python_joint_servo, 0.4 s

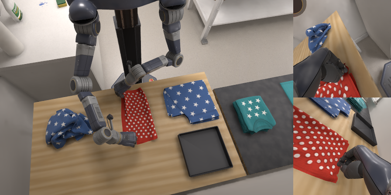R joints 23 55 -53 47 76 -76 -75, 587 -127 841, 0 0 -100, 14 99 0, 0, tips 16 56 118, 23 56 126, 5 47 122, -13 51 122, -27 52 109. L joints 12 19 -72 102 32 -72 -21, 277 -124 841, -1 0 -100, -8 100 0, 0, tips 11 -48 121, 21 -45 124, 1 -52 126, -13 -47 121, -28 -49 110. Torso joints 609. Base. Camera 781 -87 1852, -39 10 -92, 22 97 1
right.servo_j([0.401, 0.955, -0.921, 0.815, 1.322, -1.327, -1.304])
right.gripper.move(0.000)
right.move_thumb(0.016, 0.056, 0.118)
right.move_index(0.023, 0.056, 0.126)
right.move_middle(0.005, 0.047, 0.122)
right.move_ring(-0.013, 0.051, 0.122)
right.move_little(-0.027, 0.052, 0.109)
left.servo_j([0.212, 0.333, -1.256, 1.775, 0.561, -1.261, -0.364])
left.gripper.move(0.000)
left.move_thumb(0.011, -0.048, 0.121)
left.move_index(0.021, -0.045, 0.124)
left.move_middle(0.001, -0.052, 0.126)
left.move_ring(-0.013, -0.047, 0.121)
left.move_little(-0.028, -0.049, 0.110)
torso.move(0.609)
base.move(0.000, 0.000, 0.000)

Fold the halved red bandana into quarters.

right.servo_j([0.407, 0.953, -0.922, 0.828, 1.320, -1.331, -1.297])
right.gripper.move(0.006)
right.move_thumb(0.015, 0.033, 0.121)
right.move_index(0.023, 0.064, 0.126)
right.move_middle(0.004, 0.064, 0.126)
right.move_ring(-0.013, 0.065, 0.122)
right.move_little(-0.029, 0.069, 0.110)
left.move_thumb(0.020, -0.078, 0.102)
left.move_index(0.018, -0.026, 0.113)
left.move_middle(0.005, -0.037, 0.118)
